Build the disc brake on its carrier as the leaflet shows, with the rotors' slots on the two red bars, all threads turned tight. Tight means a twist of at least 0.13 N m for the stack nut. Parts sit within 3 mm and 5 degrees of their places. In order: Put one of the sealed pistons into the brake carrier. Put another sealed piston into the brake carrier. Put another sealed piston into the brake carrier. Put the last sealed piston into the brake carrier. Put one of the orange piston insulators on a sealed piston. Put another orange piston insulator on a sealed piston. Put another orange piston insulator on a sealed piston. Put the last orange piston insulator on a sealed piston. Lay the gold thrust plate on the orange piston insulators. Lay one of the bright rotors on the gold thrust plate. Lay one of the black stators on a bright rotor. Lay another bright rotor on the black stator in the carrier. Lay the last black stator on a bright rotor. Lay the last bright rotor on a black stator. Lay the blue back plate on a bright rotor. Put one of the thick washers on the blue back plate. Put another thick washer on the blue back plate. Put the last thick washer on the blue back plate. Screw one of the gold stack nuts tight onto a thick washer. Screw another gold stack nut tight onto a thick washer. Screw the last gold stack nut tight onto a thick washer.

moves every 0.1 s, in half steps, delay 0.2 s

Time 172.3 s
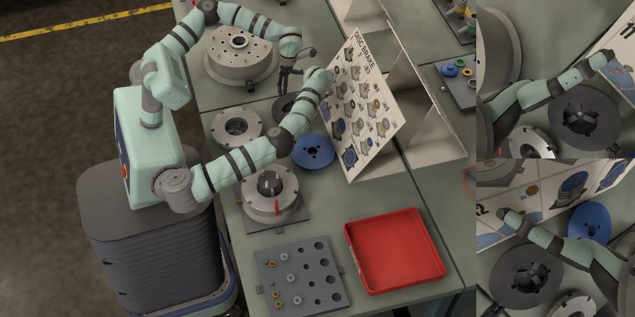C553 R523899599454569556519569431076t601503542i518592603m504593605e501845525 L514898620508569428536431437076t601496542i518409603m504408605e449836659

R487494518i500495502m500496502 L505494476i499504502m500503501
R487496518i500489504m500490504 L505496476i499510504m500508502
R487496515i500485506m500486505 L506496478i498514506m500514504
hold
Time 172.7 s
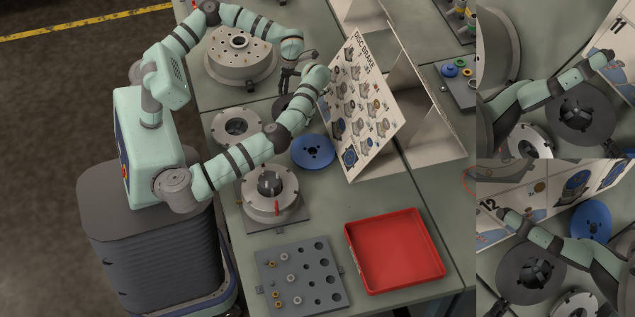C553 R522898602455570555520568429080t601503542i518600599m503601602e499845529 L515898617508570429537432436081t601496542i518401599m503400602e450836657

Li499516507
hold
hold
R489494509 L501494480
R489490509 L501490480
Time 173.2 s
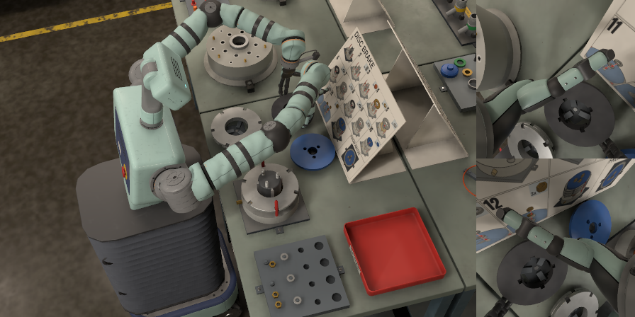C553 R522898602455571554520567429080t601503542i517601599m502602602e498845531 L516898617507571430537433435081t601496542i517400599m502399602e451836656

R488482508 L502482483
R485472508 L500470482
R485460502 L498458475
R482450493 L496448468
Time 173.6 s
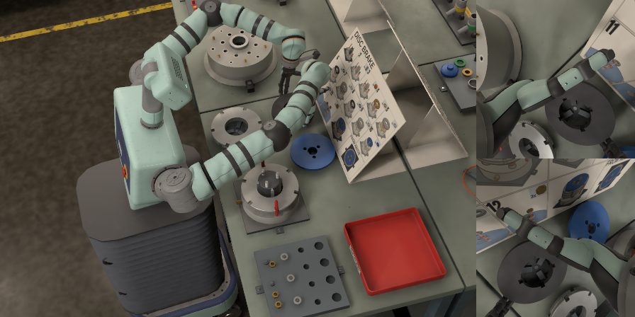C553 R522896602455571554520567429080t601503542i518601598m503603602e498844531 L516896617507571430537433436081t601496542i517400599m502399602e451835656

R478442476506498502500 L492442451494498498500
R476440461506496502500 L488440434494496498500
R474440445506494505500 L484442417494496498500e507474477
R470442431506494505500 L481442404494496498500
